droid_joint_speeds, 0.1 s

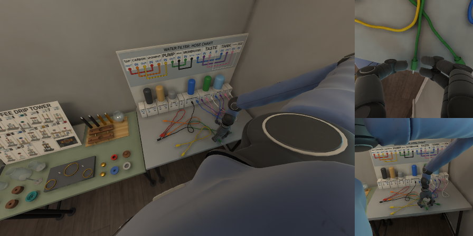R joints 69 91 -118 120 -47 -22 -156, 321 -595 29, -3 0 -100, -7 -100 0, 26, tips 0 -25 159, 15 23 160, -15 24 160. Torso joints 874. Base. Head -34 52. Camera 115 -53 903, 51 -35 -79, -57 -82 0

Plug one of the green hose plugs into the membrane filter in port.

[-0.03, -0.02, -0.02, -0.04, 0.06, 0.00, -0.03, 0.83, 0.000, 0.000, 0.000, 0.000, 0.000, 0.000, 0.000, 0.000, 0.000, 0.000, 0.000, 0.000, 0.00, 0.00, 0.00]
